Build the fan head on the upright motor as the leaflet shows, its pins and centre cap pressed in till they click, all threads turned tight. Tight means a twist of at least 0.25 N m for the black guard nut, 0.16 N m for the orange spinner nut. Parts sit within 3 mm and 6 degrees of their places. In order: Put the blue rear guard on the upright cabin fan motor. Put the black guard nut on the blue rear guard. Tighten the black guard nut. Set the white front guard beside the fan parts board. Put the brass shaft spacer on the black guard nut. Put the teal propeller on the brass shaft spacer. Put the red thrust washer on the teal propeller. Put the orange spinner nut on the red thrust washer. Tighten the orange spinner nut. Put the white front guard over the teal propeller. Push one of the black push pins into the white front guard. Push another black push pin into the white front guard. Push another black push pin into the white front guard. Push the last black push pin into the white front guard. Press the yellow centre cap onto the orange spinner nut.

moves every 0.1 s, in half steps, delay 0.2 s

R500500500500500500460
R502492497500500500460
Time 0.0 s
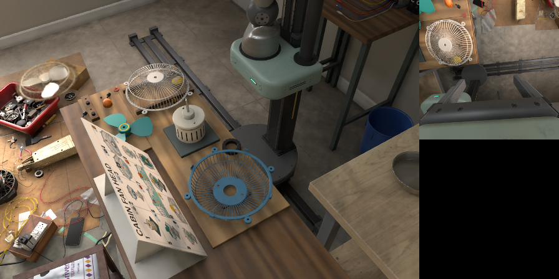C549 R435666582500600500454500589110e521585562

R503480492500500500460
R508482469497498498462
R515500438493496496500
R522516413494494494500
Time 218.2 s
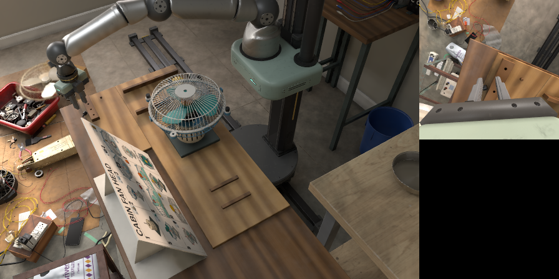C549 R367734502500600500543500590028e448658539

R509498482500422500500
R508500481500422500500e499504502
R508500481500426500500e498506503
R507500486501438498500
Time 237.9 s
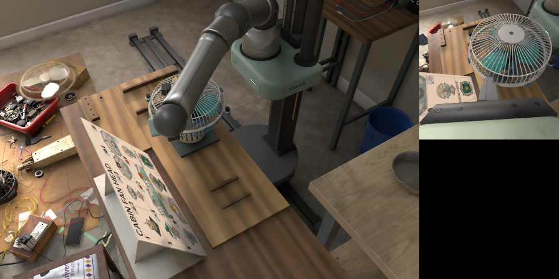C549 R461695435489576564598497521000e507638478

hold
hold
hold
R500482500500500500540
R501462506500500500540
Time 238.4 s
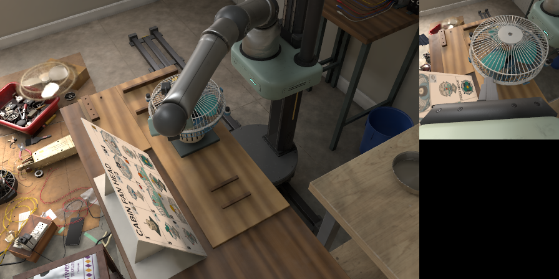C549 R461694434489576564598497521000e507640477

R501448524500500500540
R497444544500500500529e505428539
R496444567e507408558
R495452583
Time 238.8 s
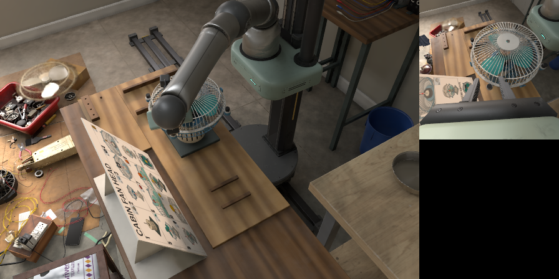C549 R461687436489576564598497521043e508635479

R497464592496500499500
R496476589491502499500
R496490589485502497500
R496506586479500496500
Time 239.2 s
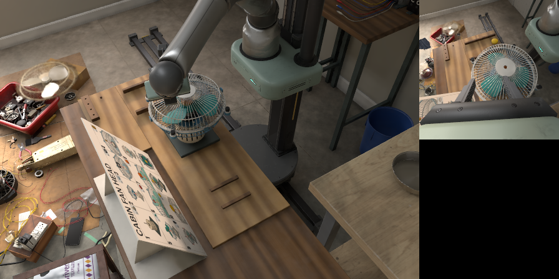C549 R460676455489578562598497521063e511610498

R496520586474500495500
R497530584470500494500
R498536583467502495500
R498536583466502494500
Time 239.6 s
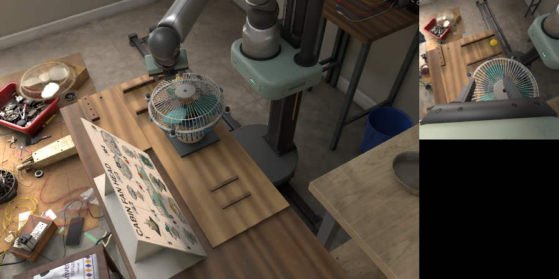C549 R459678475492587548598498521063e515595517

R497538584466500494500
R497538584466500494500
R498538583469500496500
R496540582472500496500
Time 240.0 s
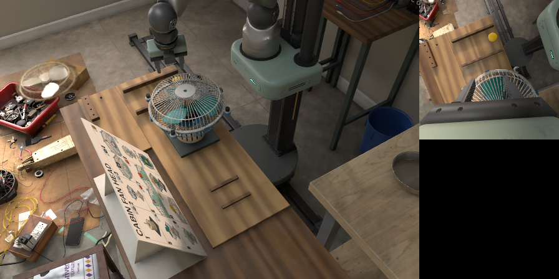C549 R458687493496597524598499521063e520588536

R498546578479500496500
R496552579483502496500
R497558577487502498500
R497560577493500500500
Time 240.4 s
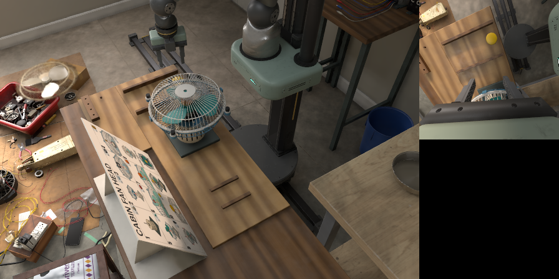C549 R457696511499600505598500521063e522585545

R496564574
R496570572
R496574560500500500500
R497574544
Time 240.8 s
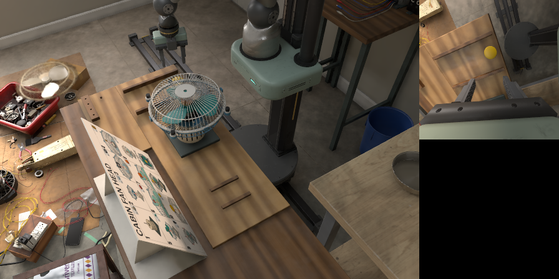C549 R456710527500600500598500521063e515587545

R498568528
R500558514
R500544507
R501530503
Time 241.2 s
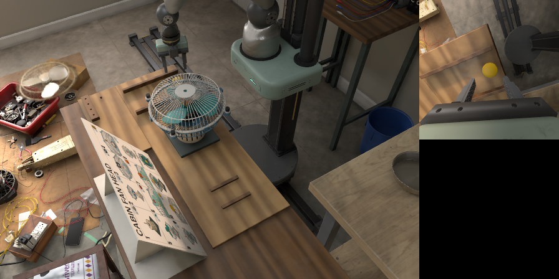C549 R456726536500600500598500521063e503591542

R500514500
hold
R500500500
hold
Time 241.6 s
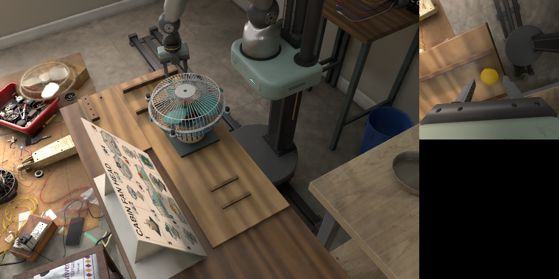C549 R456731537500600500598500521063e499593541

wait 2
R501512498
R502524497
R501526498
R503520499
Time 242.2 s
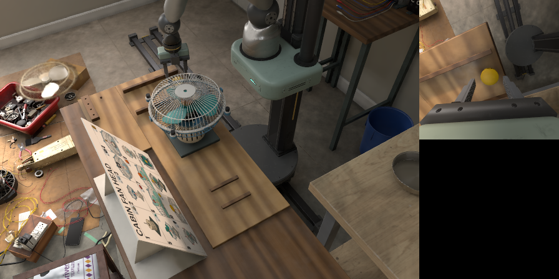C549 R456733537500600500598500521063e497595540

R500516500
R500514500
hold
hold
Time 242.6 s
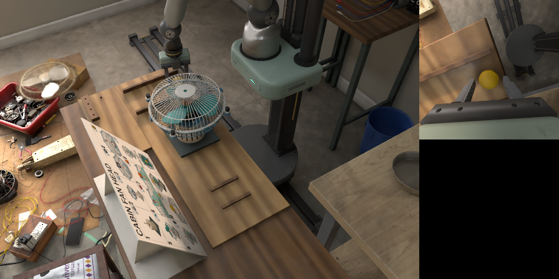C549 R456737536500600500598500521063e494597539

hold
R500500500500500500460
R500500500500500500460
R500500500500500500460
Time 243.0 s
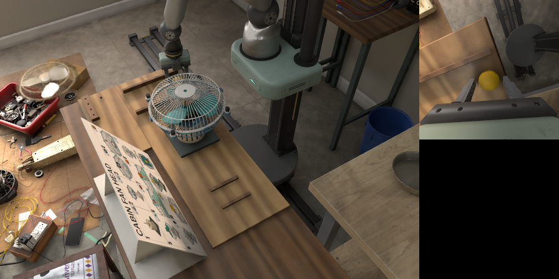C549 R456738536500600500598500521063e493597539

R500500500500500500490
R500490500500500500490
R500472500500500500490
R502450494
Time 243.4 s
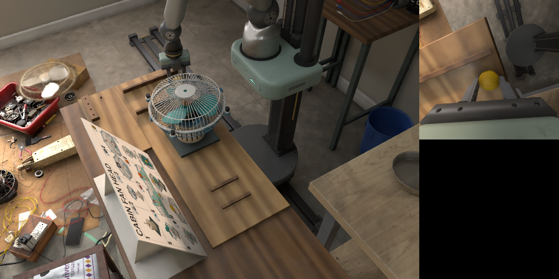C549 R456738536500600500598500521045e493597539

R503432485
R504422472
R507420457
R511422445
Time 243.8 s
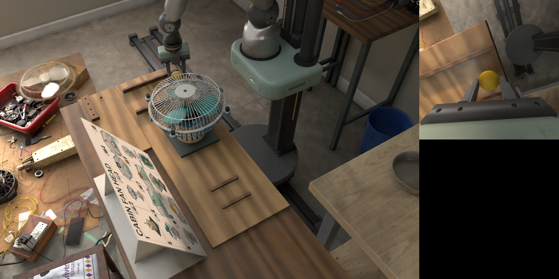C549 R457728535500600500598500521045e503592541

R513426437
R513428430
R514430428
R514432428
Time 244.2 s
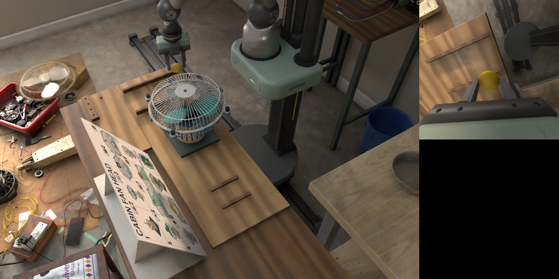C549 R459709522500600500598500521045e520586545

R513432430
R513432427
R515432426
R515432426
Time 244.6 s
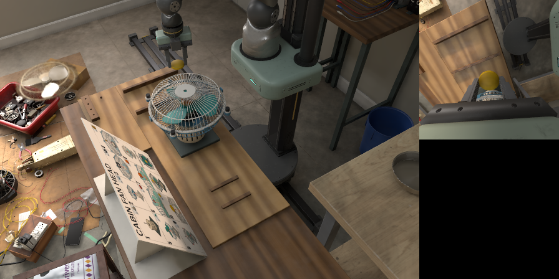C549 R462695508500600500598500521045e525585547

R513434427
R514444425
R516462422
R515486419
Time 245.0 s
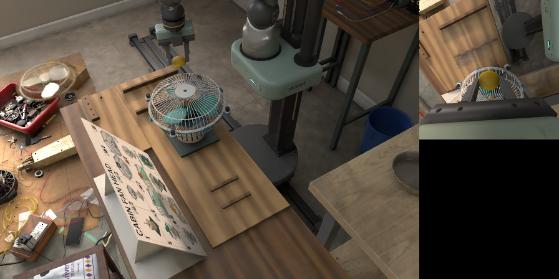C549 R465680492500600500598500521045e528584546

R515510416
R514526425
R511532445
R506530466
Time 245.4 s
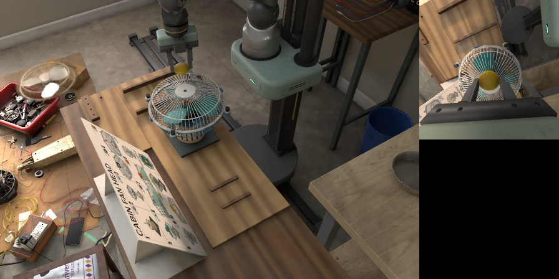C549 R469677472500600500598500521045e523587535

R503528485
R501520496
hold
R500502500
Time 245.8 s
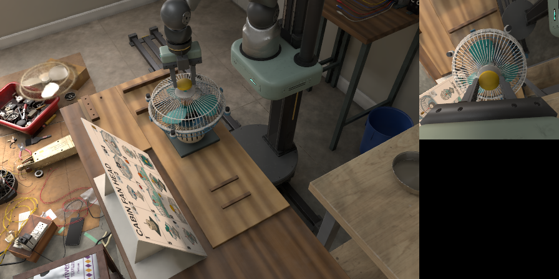C549 R471683465500600500598500521045e521589531

R500500500
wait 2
R500504500
R501510498
R501510498
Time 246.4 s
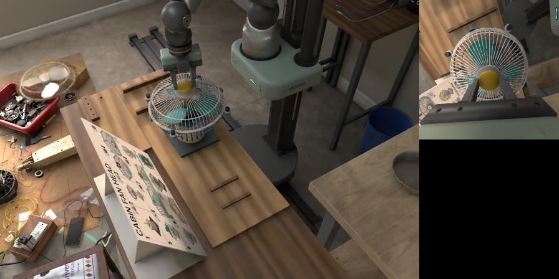C549 R471684465500600500598500521045e521589531

R500508500
R500508500
R500508500
hold
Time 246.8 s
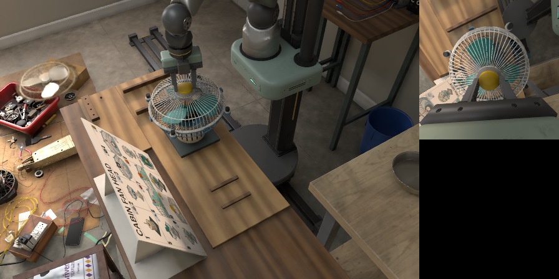C549 R471686465500600500598500521045e521589530

hold
hold
hold
R500506500
R500512500
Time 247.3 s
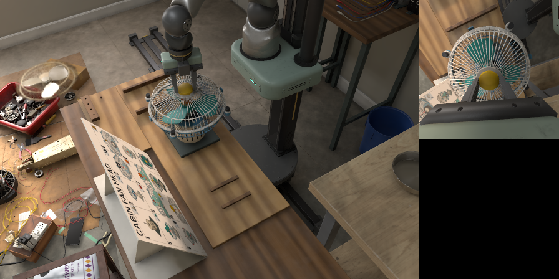C549 R471687465500600500598500521045e521589530

R500516500
R500520500
hold
hold
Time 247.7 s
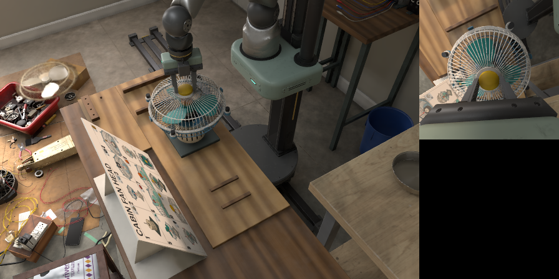C549 R471687465500600500598500521045e521589530

hold
R500512500
R500506500
R500502500
R500496500
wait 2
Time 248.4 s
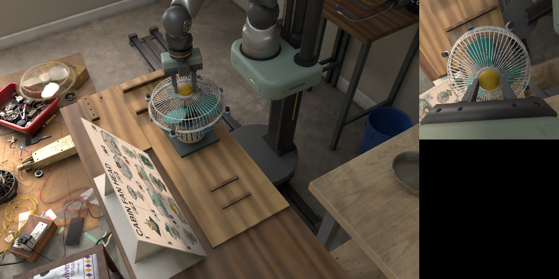C549 R471687465500600500598500521045e521589530

R500498500500500500517
hold
hold
hold
R500502500
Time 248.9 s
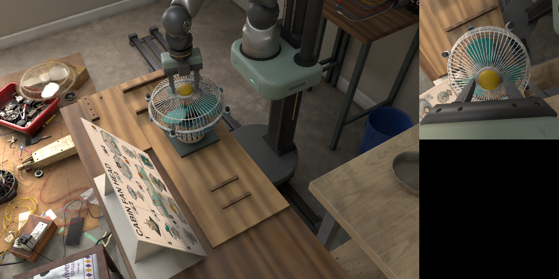C549 R471687465500600500598500521062e521589530

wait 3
R500482500
R502464501
R507448507
R512438515
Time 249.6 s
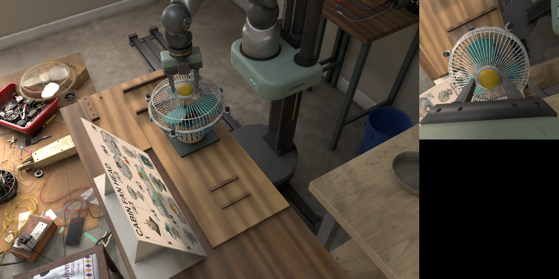C549 R471684465500600500598500521062e521589530

R519440525
R526446534
R531456537
R529466536
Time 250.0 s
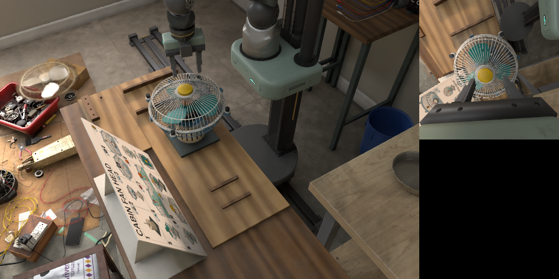C549 R475670470500600499598500521062e527585540

R521478526
R515486517
R507492507
hold
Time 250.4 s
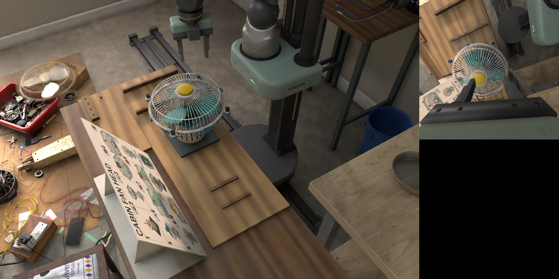C549 R480665476500600500598500521062e531584546

hold
hold
hold
hold
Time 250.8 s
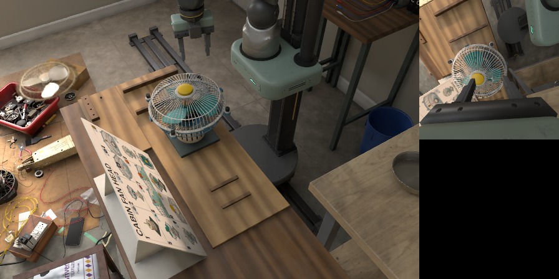C549 R480665477500600500598500521062e532584548

hold
hold
hold
hold
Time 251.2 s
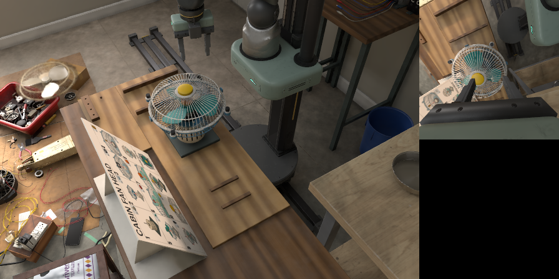C549 R480665477500600500598500521062e532584548

hold
hold
hold
hold
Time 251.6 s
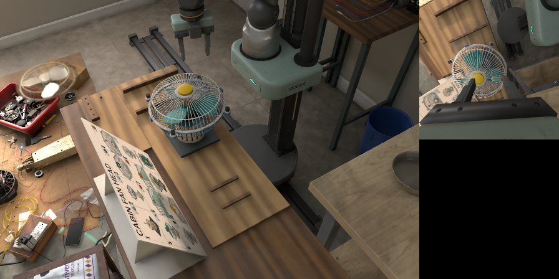C549 R480665477500600500598500521062e532584548

done
